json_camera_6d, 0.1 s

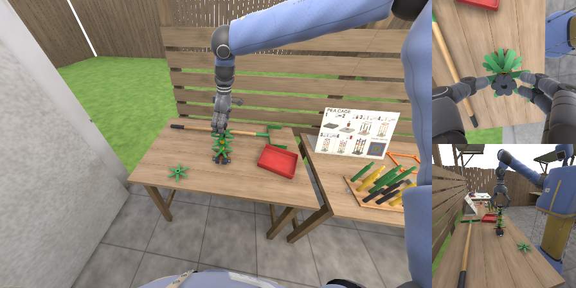R 33 -86 717, 0 73 68, -38 63 -68, 57, tips 0 -40 165, 15 39 166, -15 39 166. Base. Head 1 43. Camera 688, 0 -73 -69
{"arm": {"position": [0.033, -0.086, 0.717], "rotation": [0.926, 0.255, -0.278, -0.378, 0.629, -0.679], "gripper": 0.057, "thumb": [0.000, -0.040, 0.165], "index": [0.015, 0.039, 0.166], "middle": [-0.015, 0.039, 0.166]}, "base": [0.000, 0.000, 0.000], "head": [0.022, 0.750]}

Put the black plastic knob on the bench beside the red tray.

{"arm": {"position": [0.034, -0.086, 0.717], "rotation": [0.680, 0.503, -0.534, -0.734, 0.465, -0.495], "gripper": 0.053, "thumb": [0.000, -0.037, 0.161], "index": [0.015, 0.038, 0.166], "middle": [-0.015, 0.038, 0.166]}, "base": [0.000, 0.000, 0.000], "head": [0.020, 0.751]}
